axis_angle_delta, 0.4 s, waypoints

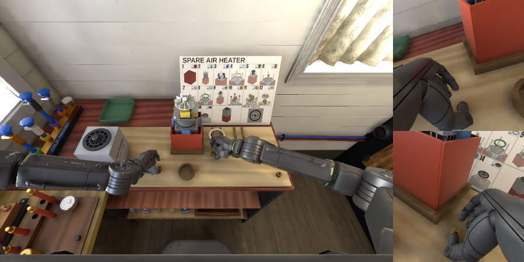R 476 -64 834, -6 45 -89, 98 20 4, 12, tips 14 22 91, 14 57 92, 5 36 62, -8 34 55, -18 32 49. L 417 140 840, 9 -42 -90, -98 -19 -1, 12, tips 15 -22 91, 14 -57 92, 6 -36 62, -8 -34 54, -18 -32 49. Base. Head 0 53. Camera 128 0 1431, 61 0 -80, 0 -100 0

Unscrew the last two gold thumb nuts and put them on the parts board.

right position: -0.4 2.0 13.9; rotation: 0.03 0.06 -1.00 24.7; gripper: 1.3; thumb: 0.0 0.0 0.0; index: 0.0 0.0 0.0; middle: 0.0 0.0 0.0; ring: 0.0 0.0 0.0; little: 0.0 0.0 0.1
left position: 12.6 -1.9 12.2; rotation: -0.08 0.05 -1.00 23.3; gripper: 1.2; thumb: 0.0 0.1 0.0; index: 0.0 0.1 0.0; middle: 0.0 -0.1 -0.1; ring: 0.0 0.0 0.1; little: 0.0 0.0 0.0
base: 0.0 0.0 0.0
